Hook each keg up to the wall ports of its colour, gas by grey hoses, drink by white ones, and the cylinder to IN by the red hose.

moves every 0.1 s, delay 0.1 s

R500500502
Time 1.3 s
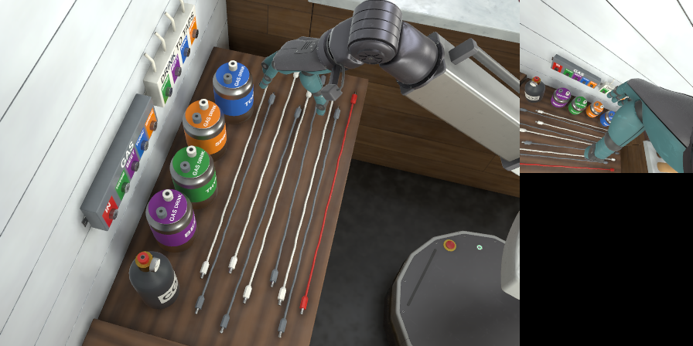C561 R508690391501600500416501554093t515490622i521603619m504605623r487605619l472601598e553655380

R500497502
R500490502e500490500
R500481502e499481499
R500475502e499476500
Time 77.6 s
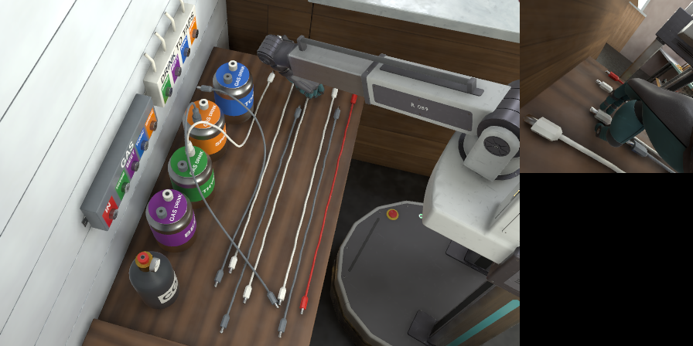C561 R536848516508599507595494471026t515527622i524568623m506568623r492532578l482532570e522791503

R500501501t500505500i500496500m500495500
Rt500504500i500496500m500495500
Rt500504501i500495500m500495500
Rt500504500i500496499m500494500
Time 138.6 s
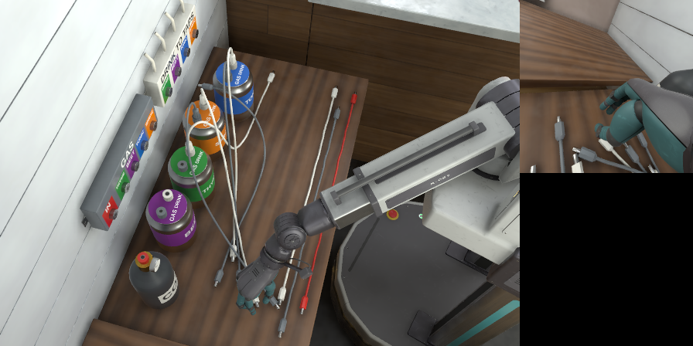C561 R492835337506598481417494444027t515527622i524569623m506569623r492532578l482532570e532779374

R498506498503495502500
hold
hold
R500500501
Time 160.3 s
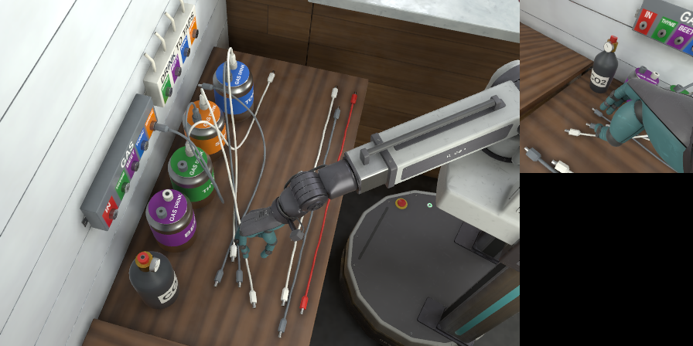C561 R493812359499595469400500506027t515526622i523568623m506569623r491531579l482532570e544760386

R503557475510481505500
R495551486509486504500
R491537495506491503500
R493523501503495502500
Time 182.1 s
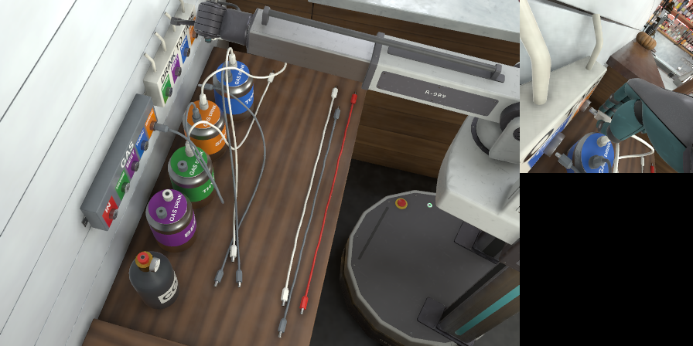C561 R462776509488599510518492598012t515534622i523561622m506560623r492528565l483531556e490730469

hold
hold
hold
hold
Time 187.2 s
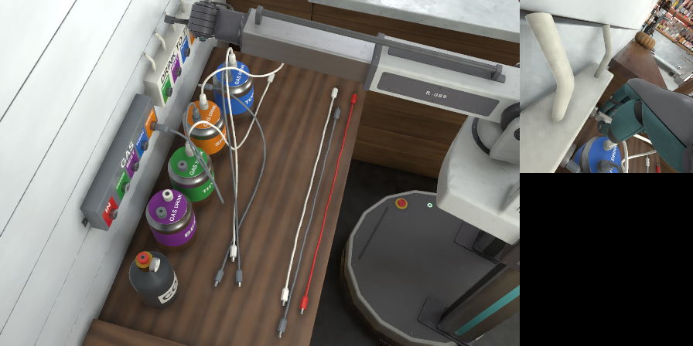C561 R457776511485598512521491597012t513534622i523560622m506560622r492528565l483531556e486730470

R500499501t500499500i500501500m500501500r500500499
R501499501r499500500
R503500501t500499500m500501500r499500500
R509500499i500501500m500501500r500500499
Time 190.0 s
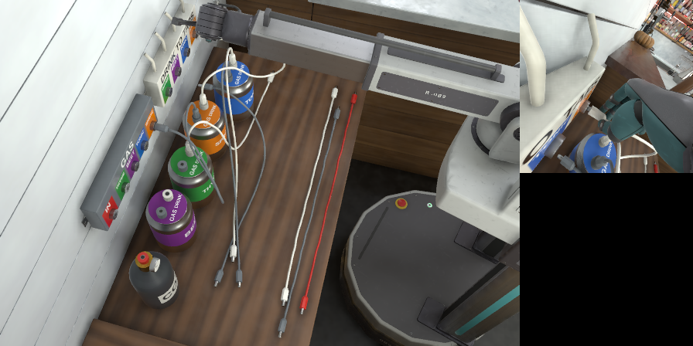C561 R462776509485598512521491597006t513536621i523560622m506554623r492529569l484530559e491730469

R494500502t510545469i496475490m498475484r500500496
R492500503
R489500502t510547468i493475489m497474484r500500497l500501499
R487501503
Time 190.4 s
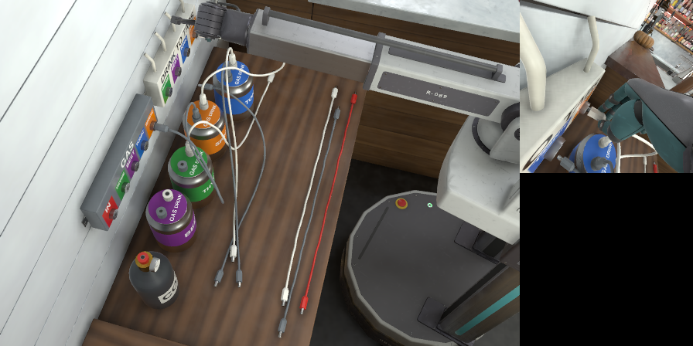C561 R461775510485598512521491597006t513536622i524559622m506553623r492529566l483531557e489730469

R486501503
R488501503500500501500r500501498
R492500502
R495500501
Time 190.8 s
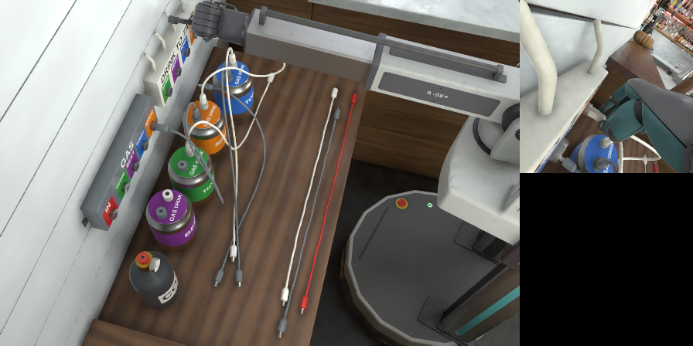C561 R460775510486598512522492597006t512535622i524558622m506552623r492529564l483531557e488730470

R498500500
R498500500
hold
hold
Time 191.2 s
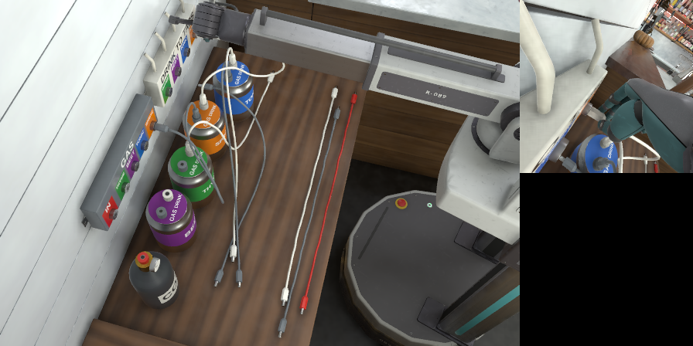C561 R460775510485598512522491597005t513535622i524559622m506553623r492529564l483531556e489730469

Rm497474483
Rt509542474i496479492m498480487r499500501l500500502
Rt505521491i498493498m499496495r499499505l500500508
Rt503497499i502506500m500512499r499501510
Rt502491500i504509501m501515500r500501507l500501508
Rt503489500i503509500m501515500r500501504l500501504
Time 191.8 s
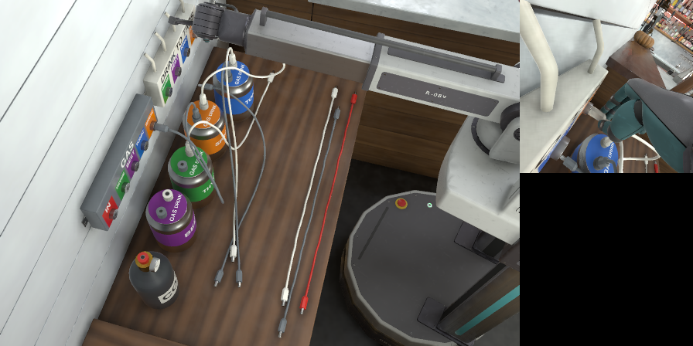C561 R460776509485598512521491597012t513534621i522563623m506559622r492529572l482531563e489730469

R500500502t502491500i502505500m500507500r500501503
Rt501497500i501501500m500502500r500501503l500501502
Rr500501503l500501502
Rt500502500m500499500l500501505
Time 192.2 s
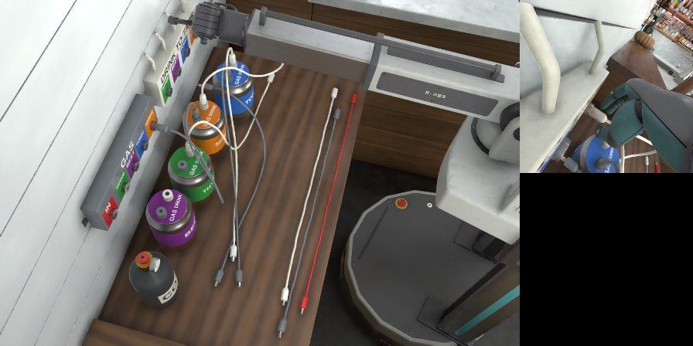C561 R459775510484598512521491597029t516525622i524569623m506569623r492531576l482532567e489730469

Rl500500504
R502496500l500500502
R505489499500500502500l500500501
R513481489501498503500
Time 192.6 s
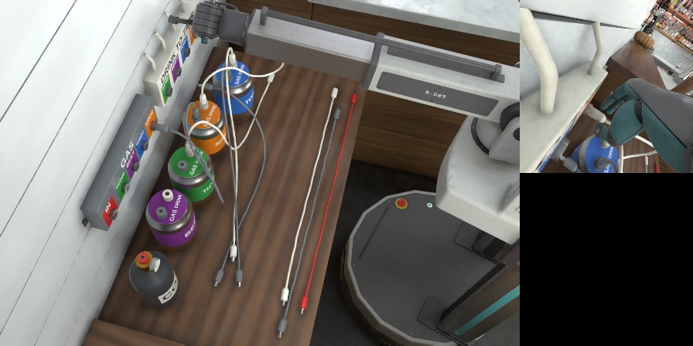C561 R460773509483598512521492597027t516527621i524569623m506569623r492531578l482532570e490728469

R521475476501497504500
R526476460501494505500
R529482448501492504500
R530488441501490503500
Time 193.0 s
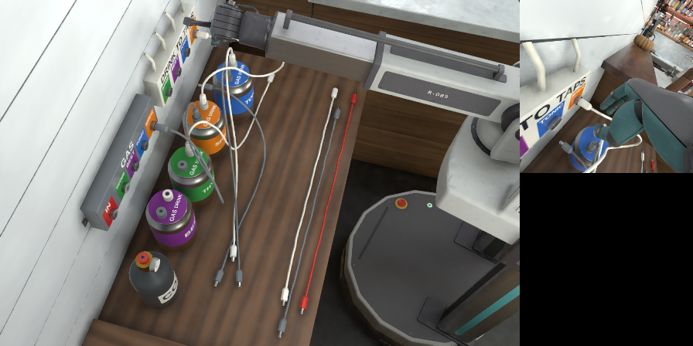C561 R468765496477597512515491598027t516527621i524569623m506569623r492531578l482532570e501723460

R529492439501489503500
R528496438500488503500
R526500438500487503500
R525505437500486502500
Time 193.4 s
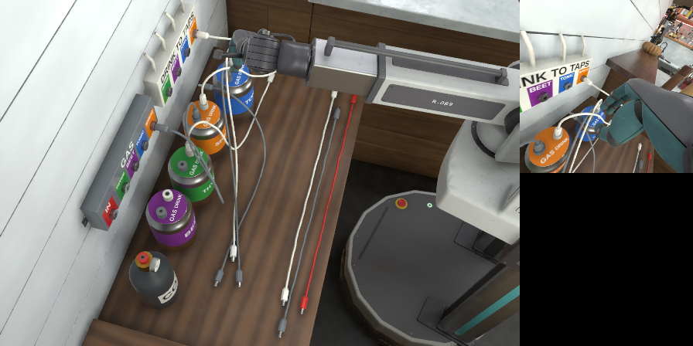C561 R481762466470595509497489599027t516527621i524569623m506569623r492531578l482532570e525721433

R524508437500485501500
R523511437500485500500
R522514438500484500500
R517518437500483499500
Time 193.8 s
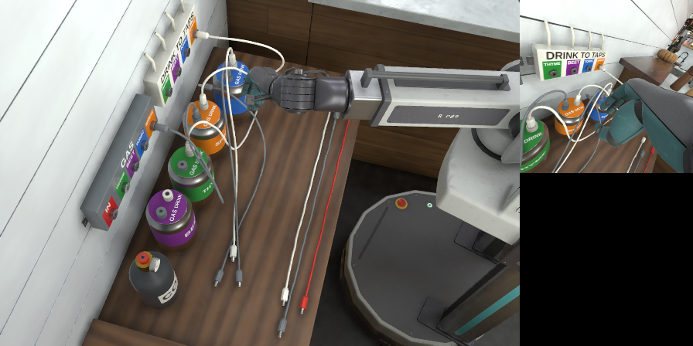C561 R491766439467594504476488596027t516527621i524569623m506569623r492531578l482532570e542726414

R513520437500483498500
R508522437500483498500
R505524436500483498500
R504527438501483497500
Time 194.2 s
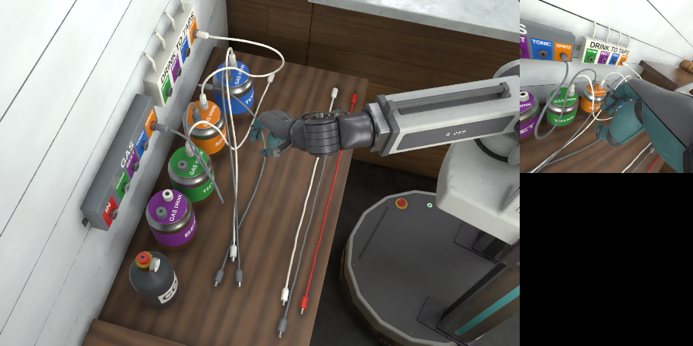C561 R495775412469595497453487588027t516527621i524569623m506569623r492531578l482532570e551733398

R507529438501483497500
R511531441501483497500
R514532442501483496500
R517534444501483496500
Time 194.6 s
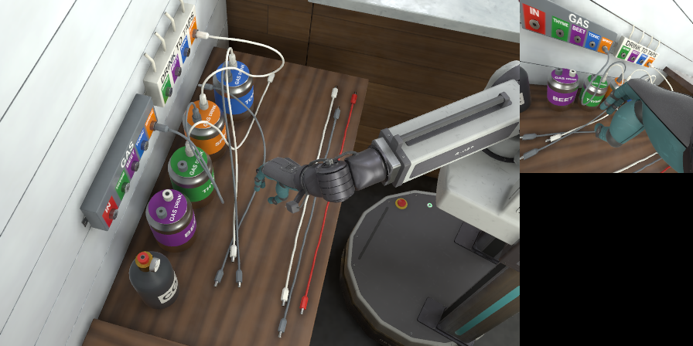C561 R499786389473596494436487575027t516527621i524569623m506569623r492531578l482532570e555740386

R521536445501483496500
R521537447501483496500
R519538447501484497500
R515539446501484497500
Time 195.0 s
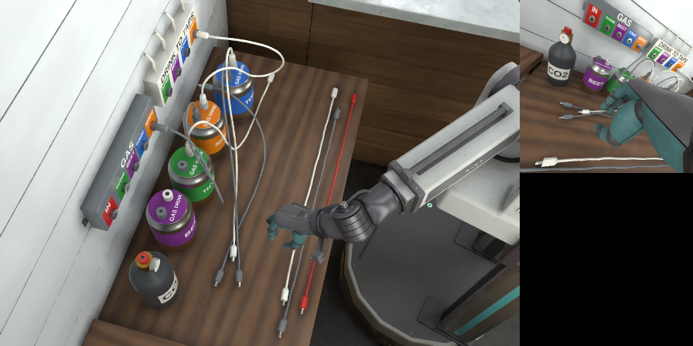C561 R509803363480598491418489555027t516527621i524569623m506569623r492531578l482532570e564754369

R511541445501484497500
R508541446501485497500
R508542447501485497500
R502543458501488497500
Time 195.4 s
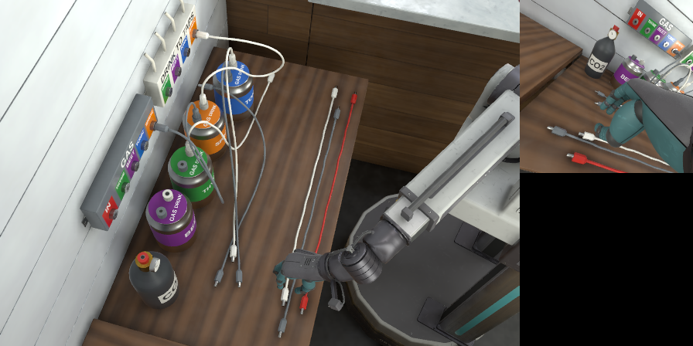C561 R513820339486598489407490536027t516527621i524569623m506569623r492531578l482532570e565767355

R495544475501492496500
R492536490
R493524498500498498500
R495511502
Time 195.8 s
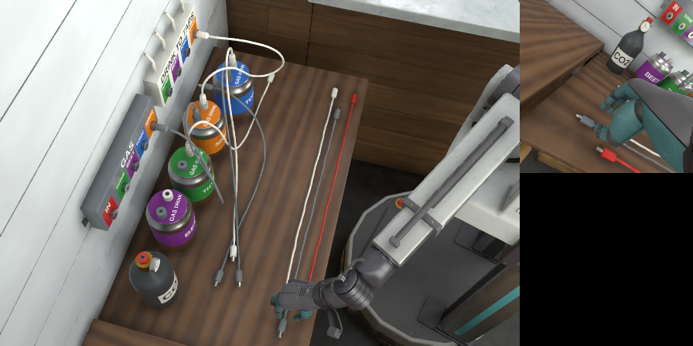C561 R511835333490599490404494529027t516527621i524569623m506569623r492531578l482532570e561779349

hold
hold
R500500501
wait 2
R499499501
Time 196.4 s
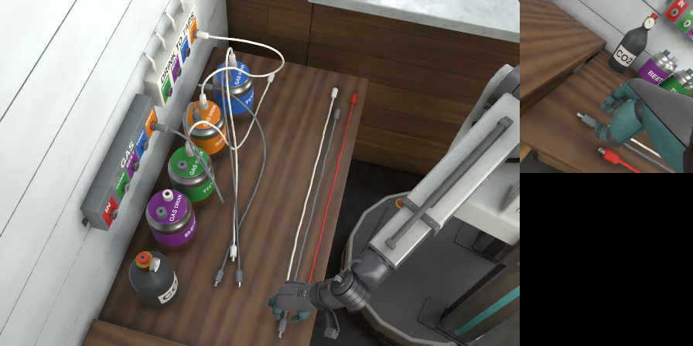C561 R511836333491599490404494528027t516527621i524569623m506569623r492531578l482532570e560780350

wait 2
R499504499500501500500
R498510496500502500500
R497517494500503500500
R497520494500504500500
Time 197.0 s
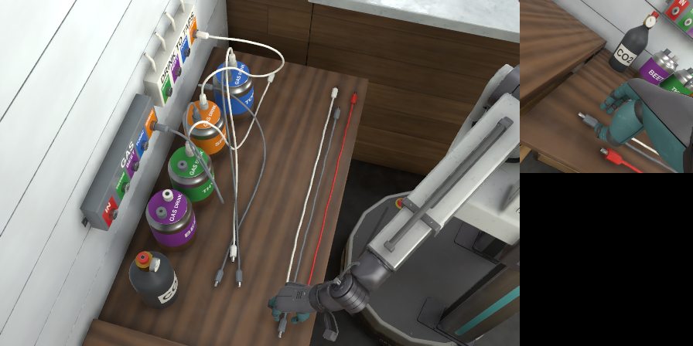C561 R510839331491599490405494530027t516527621i524569623m506569623r492531578l482532570e559783347

R498519496
R499515498
R499510500
R499506501
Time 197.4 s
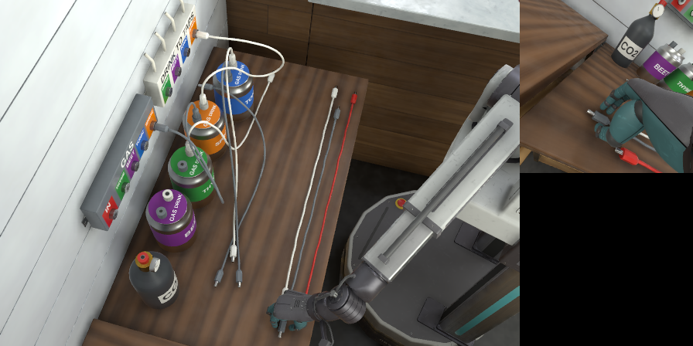C561 R509847330490599491406494533027t516527621i524569623m506569623r492531578l482532570e558789345

hold
hold
R500501501500498500500m500499500
R500500501500497500500t499503500i500497500m500496500
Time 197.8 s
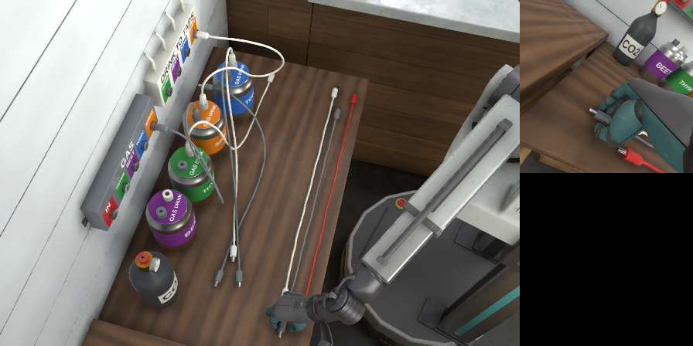C561 R509848330490599491406494533027t516527621i524569623m506569623r492531578l482532570e558790345

R500500502
Ri500496500m500496500
Rt500503500i500496500m500496500
Rt500503501i500496500m500496500
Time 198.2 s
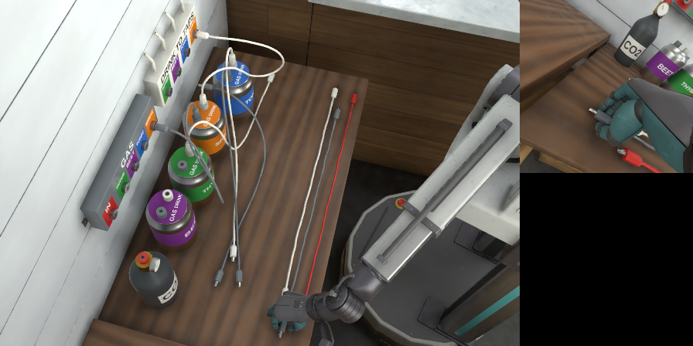C561 R509848330491599490405494530021t515529621i524565623m506564623r492531578l482532570e558790345

Ri500496500m500496501
Rt500503500i500496499m500496500
Rt500505500i500496499m500499500
Rt499501500
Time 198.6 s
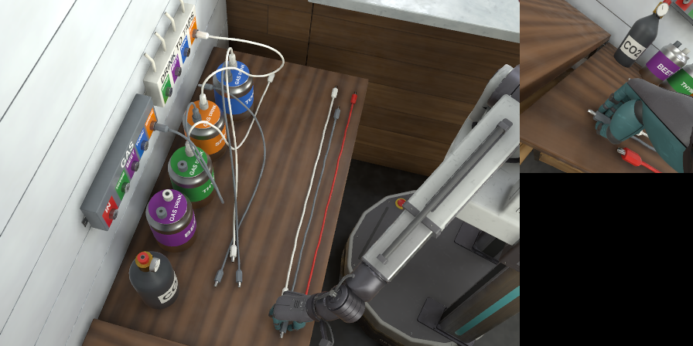C561 R509848330491599490405494530015t515531622i524560622m506561623r492531578l482532570e558789345

Rt500509497i499499500m500495498r500500499
Rt501517494i499495499m499490496r500499496l501499497
Rt502523490i498491497m499487494
Ri498490497r500499496l502499496
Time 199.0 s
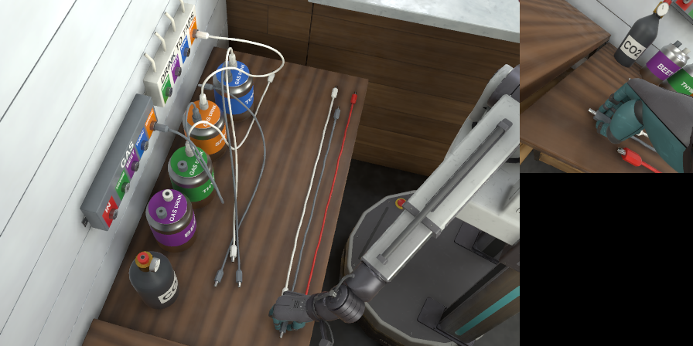C561 R509848330491599490405494530012t515533622i524560622m506560623r492530575l482532568e558790345

Rt502522491i498489497m499487495r500499496l502500496
Rr500499496l502500496
Rr500499496l501499496
Rm500487494r500499496l500499496
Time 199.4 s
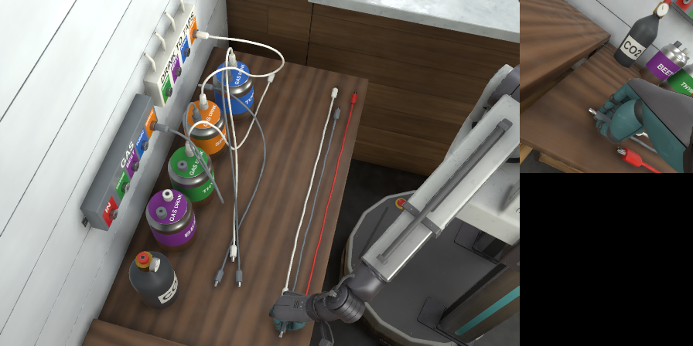C561 R509848330490599491405494530011t516533622i523560622m505559623r492529572l484531563e558790345

hold
R500499501r500499496l500500497
R500493501499499501500r500499496
R500484502
R498470505500498503500i499490497r500500497l501501498
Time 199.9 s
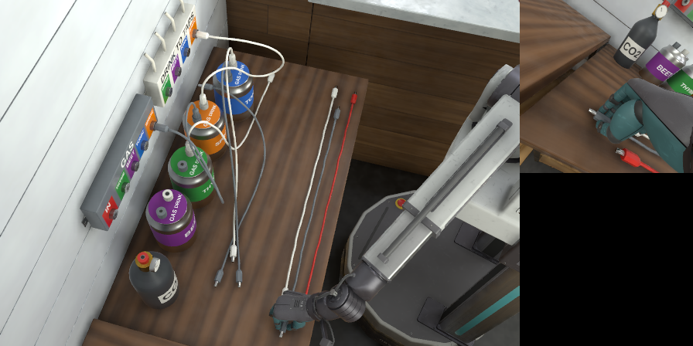C561 R509845330490599490405493530011t515533622i523559622m505559623r492528567l483530558e559787346

R494459511503497505500
R484460525512495506500
R474466538520493506500t501522491r499501498
R468469544524493505500
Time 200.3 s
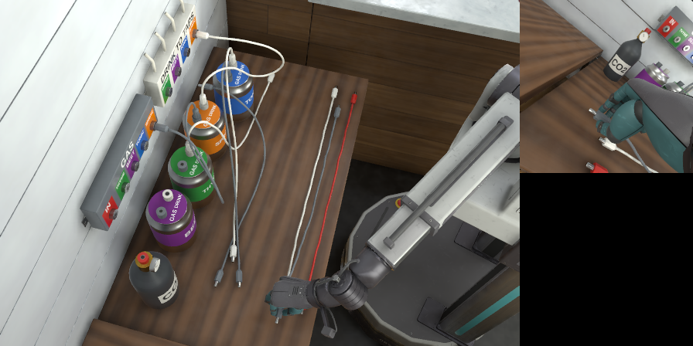C561 R503829340483598504404482520011t516533622i524560622m506559623r492528565l484531556e557776351

R466468545524495504500
R465467545524496504500
R464467544524497503500
R463466544524498502500
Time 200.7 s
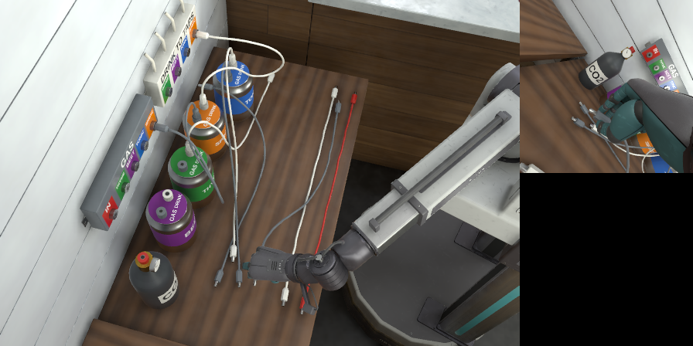C561 R488815359477591536404474506011t516533622i524560622m506559623r492529565l483531556e547769357

R463466542524499501500
R462465541525500501500
R461465541525501500500
R460465541525502498500
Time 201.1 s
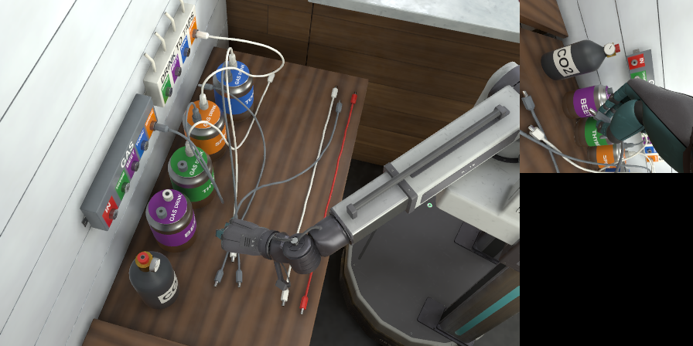C561 R475802375477576561404473496011t516533622i524560622m506559623r492529565l483531556e537764361

R460465540525502497500
R460464539524503496500
R460466540524504495500
R461475544525506493500
